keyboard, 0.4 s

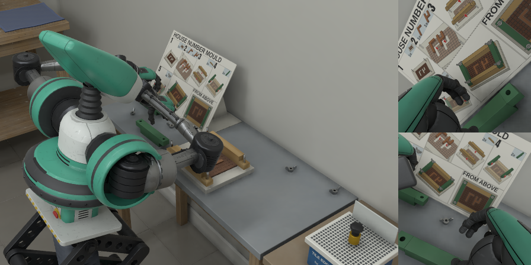R -142 989 1613, -13 97 22, 79 -3 61, 44, tips 15 18 124, 24 76 126, 6 76 125, -10 40 66, -21 39 60. L -199 1003 1848, 0 95 32, -81 19 -56, 45, tips 15 -17 124, 24 -77 125, 6 -76 125, -10 -40 66, -21 -39 59. Base. Camera 1089, 0 55 84, 100 0 0

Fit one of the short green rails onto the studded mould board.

R> a25 f22 w12 k1 q1 j1 L> a3 f10 w6
